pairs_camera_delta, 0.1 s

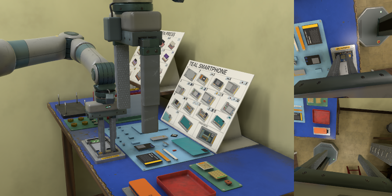R -20 24 572, 1 97 25, 35 23 -91, 128. L -134 171 1155, 1 97 25, -91 12 -40, 24. Base. Camera 1285, -2 -97 -25

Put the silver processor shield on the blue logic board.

R: position x=+0 y=+0 z=+0 | L: position x=+0 y=-2 z=+0 | base forward=+0 left=+0 turn_left=+0.0
